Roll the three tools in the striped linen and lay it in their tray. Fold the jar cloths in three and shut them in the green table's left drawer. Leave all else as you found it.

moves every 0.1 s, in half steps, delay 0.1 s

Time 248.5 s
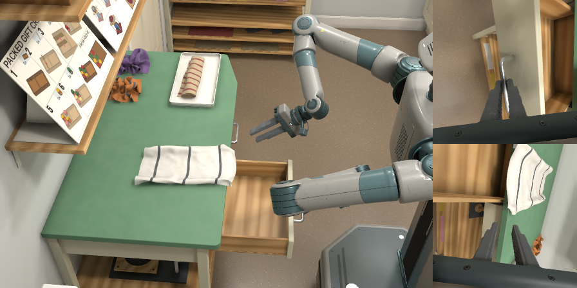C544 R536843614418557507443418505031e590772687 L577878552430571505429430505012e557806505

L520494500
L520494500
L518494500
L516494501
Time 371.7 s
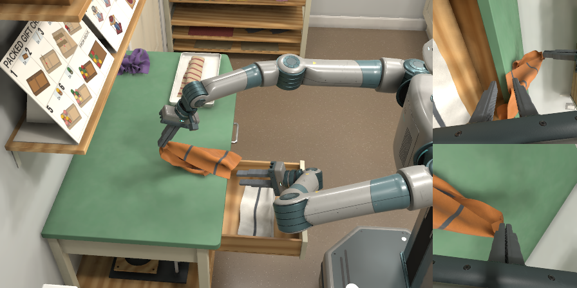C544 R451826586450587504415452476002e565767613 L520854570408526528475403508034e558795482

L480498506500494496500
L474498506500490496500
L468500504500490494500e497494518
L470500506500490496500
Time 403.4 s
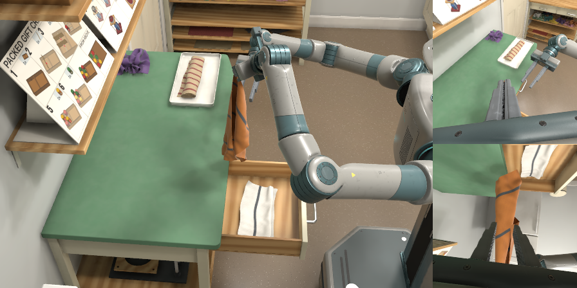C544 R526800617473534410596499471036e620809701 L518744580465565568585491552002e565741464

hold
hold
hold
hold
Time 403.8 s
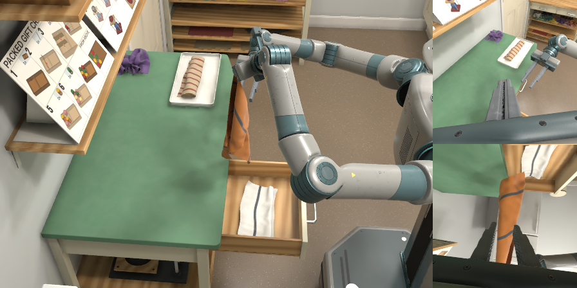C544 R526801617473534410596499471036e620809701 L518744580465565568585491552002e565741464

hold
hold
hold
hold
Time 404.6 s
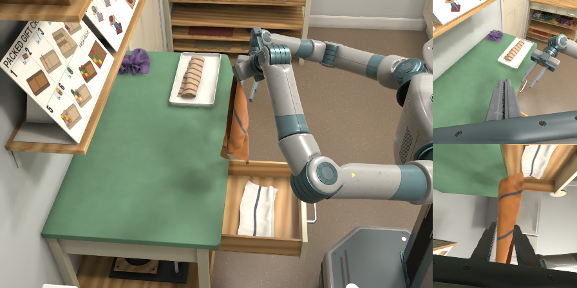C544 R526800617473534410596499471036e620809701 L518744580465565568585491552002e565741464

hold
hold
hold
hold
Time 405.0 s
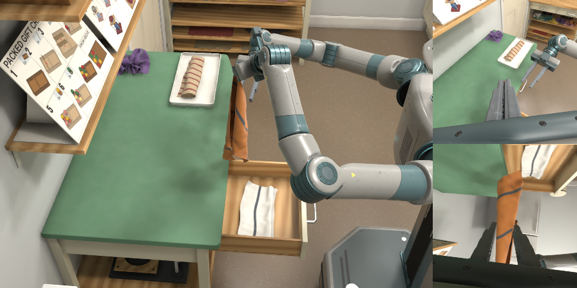C544 R526800617473534410596499471036e620809701 L518744580465565568585491552002e565741464

hold
hold
hold
hold
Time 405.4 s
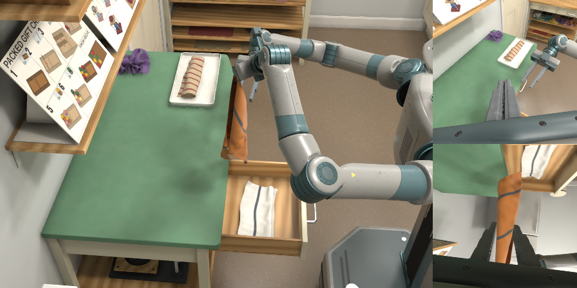C544 R526800617473534410596499471036e620809701 L518744580465565568585491552002e565741464

hold
hold
hold
hold
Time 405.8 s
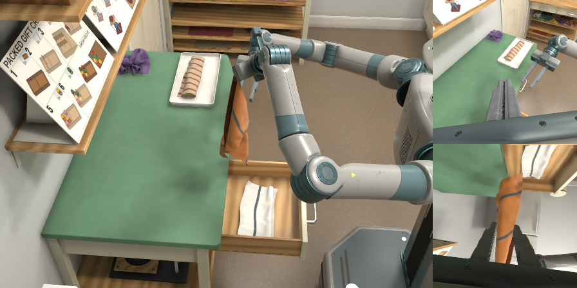C544 R526800617473534410596499471036e620809701 L518744580465565568585491552002e565741464

hold
R501490492500498502496
R503482484498496502500
R502472476496494500496
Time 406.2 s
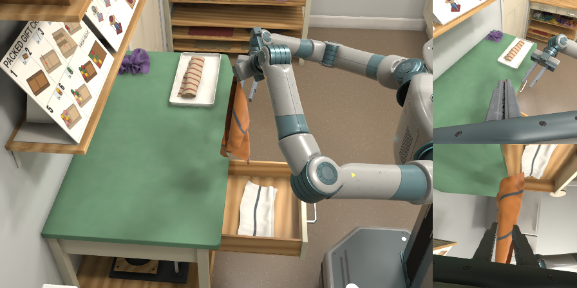C544 R526800617474534410596500472032e620809701 L518744580465565568585491552002e565741464

R504464470496492500500
R503456462496488500496
R504448454494486500500
R504442452492484501500
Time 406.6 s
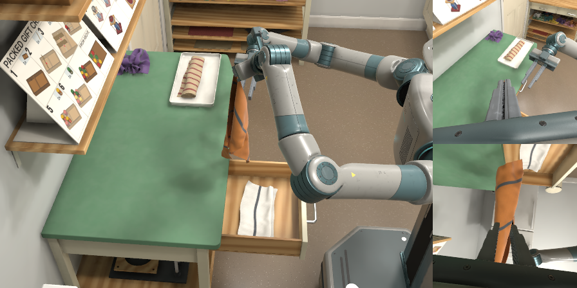C544 R526793611479532407597499478024e615808698 L518744580465565568585491552002e565741464

R506440449492484503500e449484468
R504440452492484503500
R506440451494486502500
R504442452494486500500
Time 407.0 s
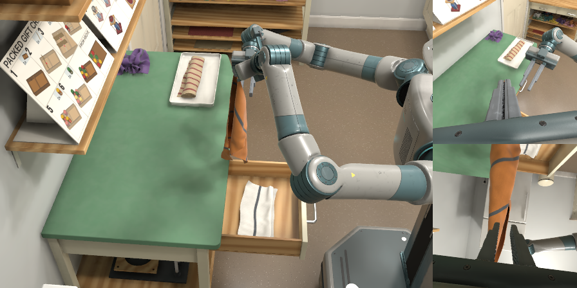C544 R527783603488527404599499488024e607805693 L518744580465565568585491552002e565741464

R504442452492486501500
R505448456492486501500
R505454461494488502500
R504464472496492502500
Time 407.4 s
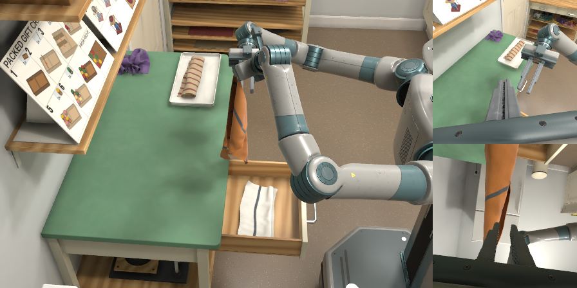C544 R527773595497523403600499497024e598803686 L518744580465565568585491552002e565741464

R504474480498494500500
R503484488498496500500
hold
hold
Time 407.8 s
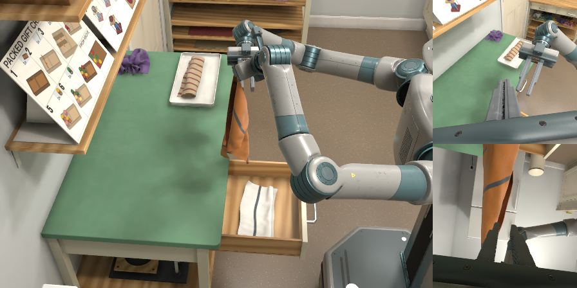C544 R527769591500521402600500500024e594801682 L518744580465565568585491552002e565741464

R502498498
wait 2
R504504498500502500500
R506508496
R508516495502504500500
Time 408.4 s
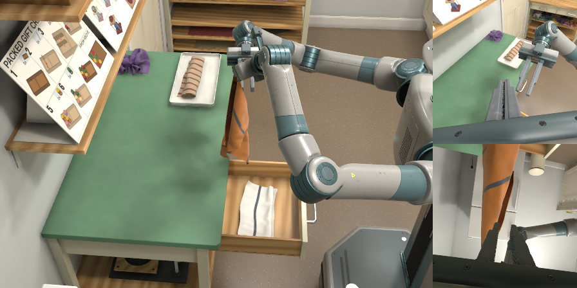C544 R527770591500521402600500500024e594801682 L518744580465565568585491552002e565741464

R509522493502506500500
R513530493504508502500e521516516
R515536491504508502500e523516518
R515540491504508500500
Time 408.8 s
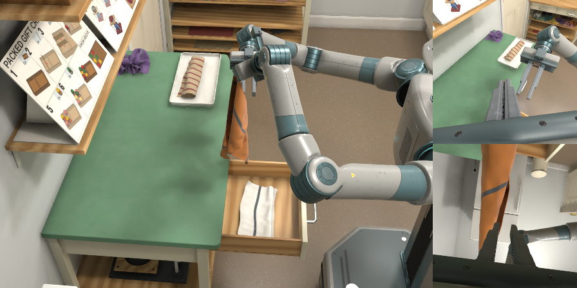C544 R529775590496523403600500496024e597804684 L518744580465565568585491552002e565741464

R513540489502510500500
R511538481502508500500
R508530473502506500500
R503522466
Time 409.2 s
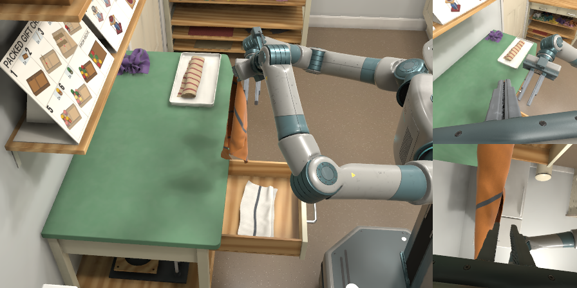C544 R531782588491524403600500491024e602807688 L518744580465565568585491552002e565741464

R501514460
R499512456
R499510456
R499508460
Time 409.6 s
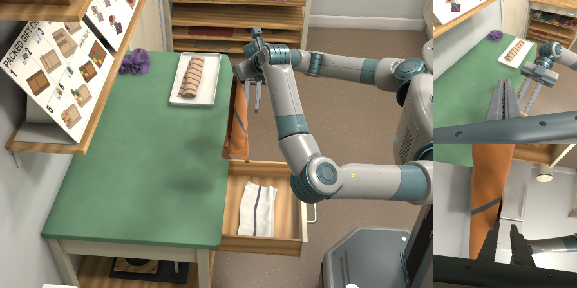C544 R530785581490525404599500490024e601809685 L518744580465565568585491552002e565741464

R499506466
R500504474e489500489
R500504480
R501500488
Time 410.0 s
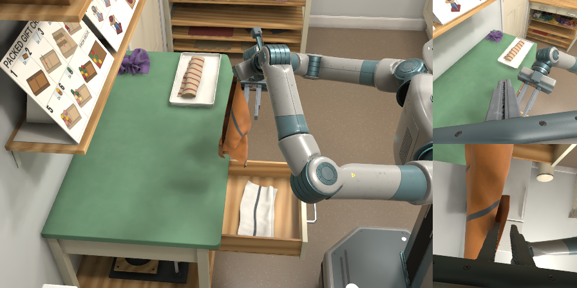C544 R530787575490525404599500490024e598810683 L518744580465565568585491552002e565741464

hold
hold
hold
hold
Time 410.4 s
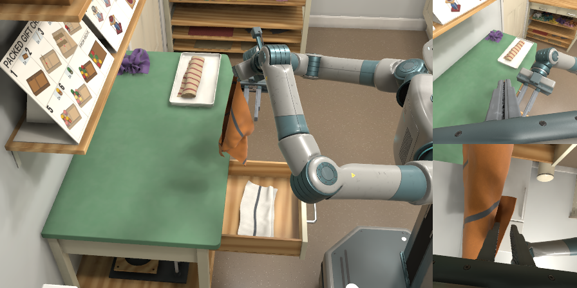C544 R530787574490525404599500490024e598810682 L518744580465565568585491552002e565741464

hold
hold
hold
hold
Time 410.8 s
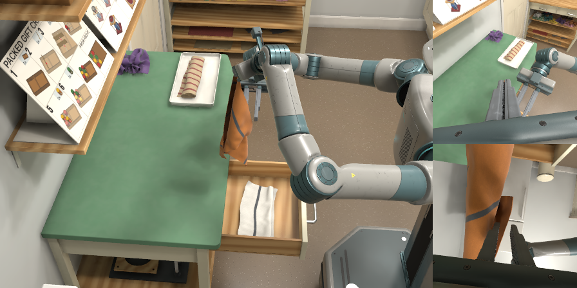C544 R530787574490525404599500490024e598810682 L518744580465565568585491552002e565741464

hold
hold
hold
hold
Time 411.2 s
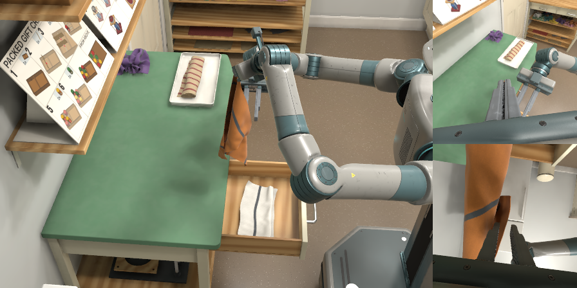C544 R530787574490525404599500490024e598810682 L518744580465565568585491552002e565741464

hold
hold
hold
hold
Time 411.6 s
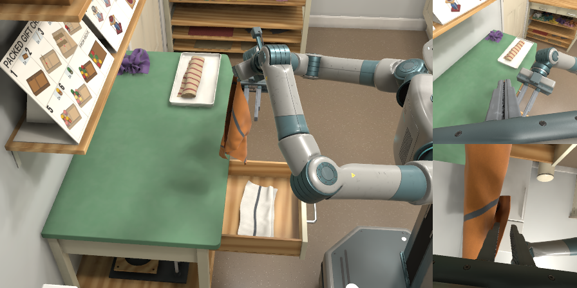C544 R530787575490525404599500490024e598810682 L518744580465565568585491552002e565741464

hold
hold
hold
hold
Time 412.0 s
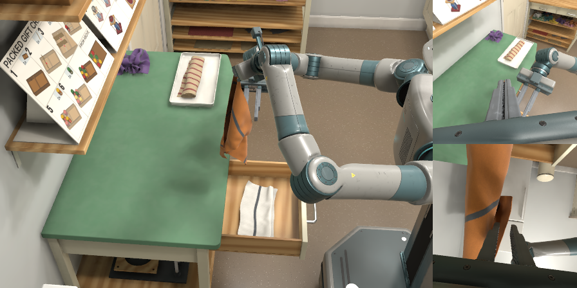C544 R530787575490525404599500490024e598810682 L518744580465565568585491552002e565741464

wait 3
R502502498500504500500
R504506498500508500500
R504512500500512500500
R504516500500514502500
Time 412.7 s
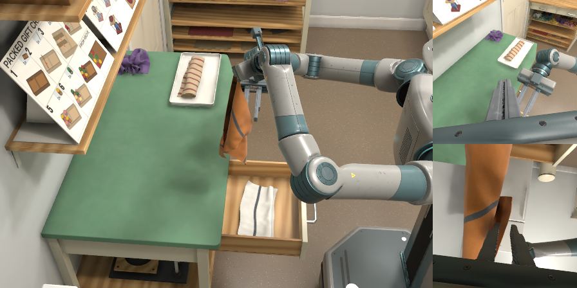C544 R530788574488525404599500488024e599811683 L518744580465565568585491552002e565741464

R504522500500518502500
R504526500500522500500
R504528500500526500500
R504530500500526500500
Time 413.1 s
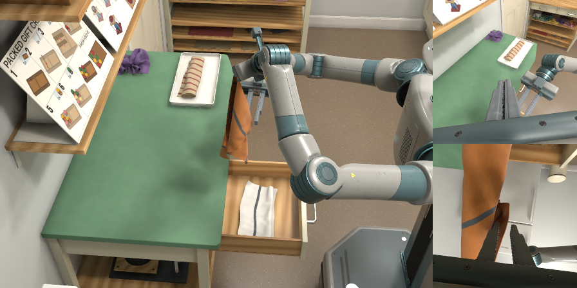C544 R530791575478525406597500477024e604812687 L518744580465565568585491552002e565741464

R506528500500526500500
R504528500500524500500
R504524500500522500500
R504520500500518502500
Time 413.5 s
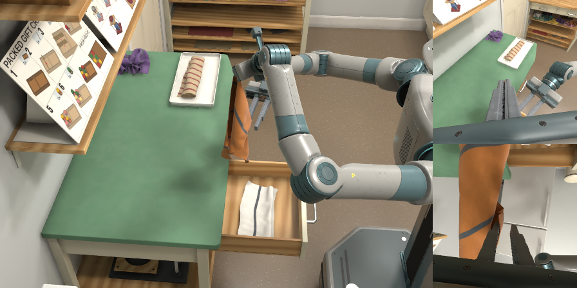C544 R530797575463525411592500461024e610813692 L518744580465565568585491552002e565741464

R504514500500514502500e511498509
R504510500500510500500
R504504500500506500500
hold
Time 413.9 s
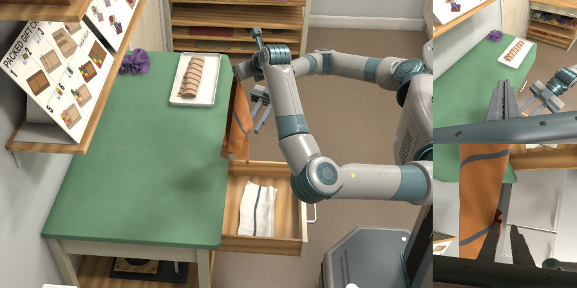C544 R531801575454525415588501452024e613813694 L518744580465565568585491552002e565741464

hold
hold
R504498498502500500476
hold
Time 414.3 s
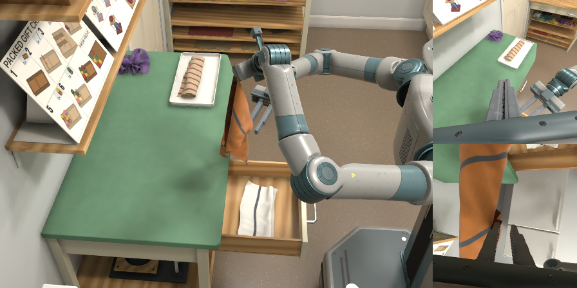C544 R531801575453524415587500451024e613813694 L518744580465565568585491552002e565741464

hold
R502498498
hold
hold
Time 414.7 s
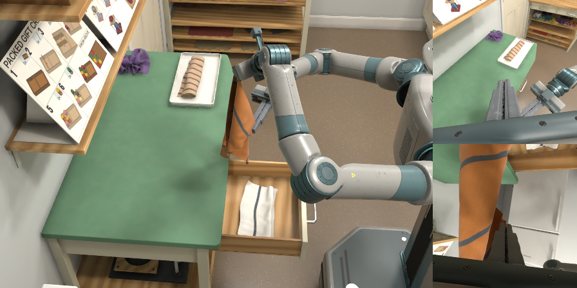C544 R531801575453525416587501451002e613813694 L518744580465565568585491552002e565741464

hold
hold
hold
hold
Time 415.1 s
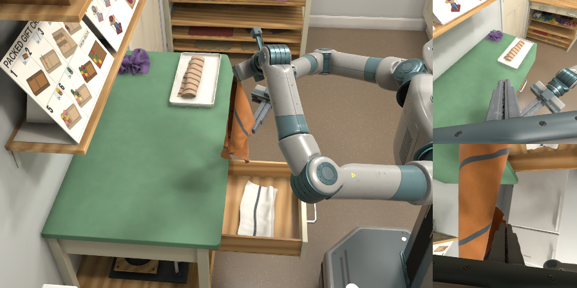C544 R531801575453525416587501451002e613813694 L518744580465565568585491552002e565741464

hold
hold
hold
hold
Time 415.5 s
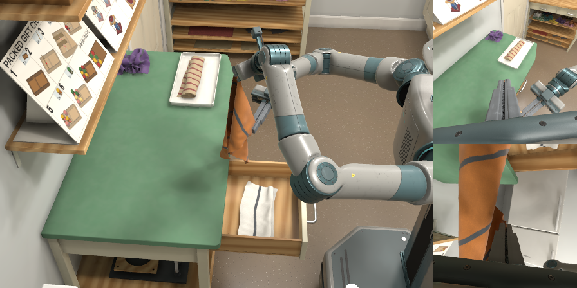C544 R531801575453525416587501451002e613813694 L518744580465565568585491552002e565741464

hold
hold
hold
hold
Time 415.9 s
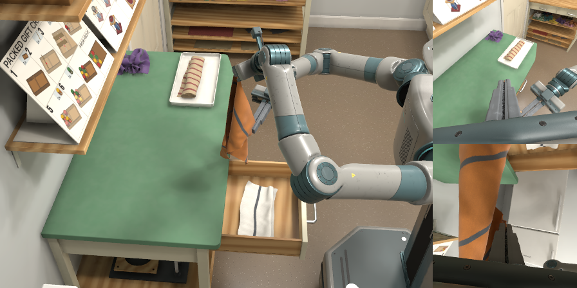C544 R531801575453525415587501451002e613813694 L518744580465565568585491552002e565741464

hold
hold
hold
hold
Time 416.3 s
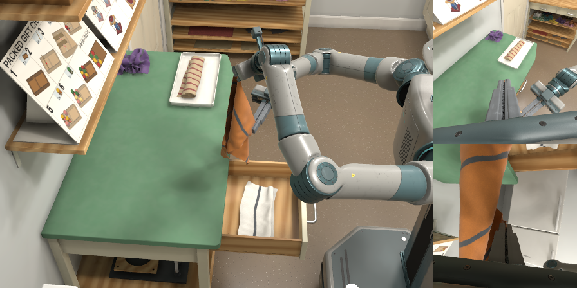C544 R531801575453525415587501451002e613813694 L518744580465565568585491552002e565741464

hold
hold
hold
hold
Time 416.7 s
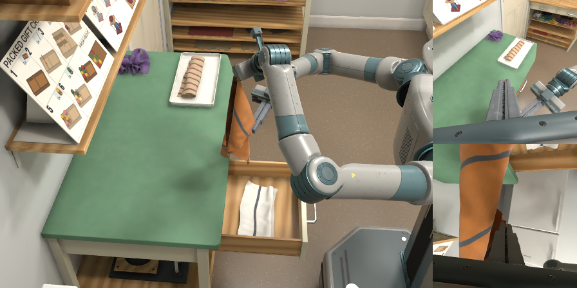C544 R531801575453525415587501451002e613813694 L518744580465565568585491552002e565741464

hold
hold
hold
hold
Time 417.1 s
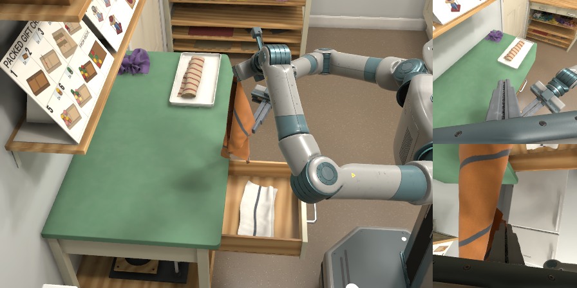C544 R531801575453525416587501451002e613813694 L518744580465565568585491552002e565741464

hold
R502498500502502502500 L504498494502496498500
R502498504506504504500 L503500492502492496500
R504496506510504505500 L505502486504484494500
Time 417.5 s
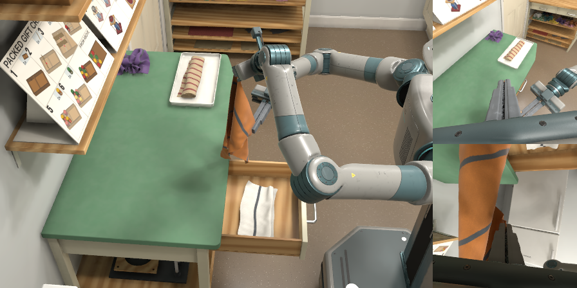C544 R531801575453525416587501451002e613813694 L518744580465565568585491552002e565741464

R507494509515506507500 L507504481505480492500
R507494513519508509500 L508506475507472487500e510492477
R507494515521510508500 L510508471509468485500e512488477
R505492518523512510500 L510508469509466483500
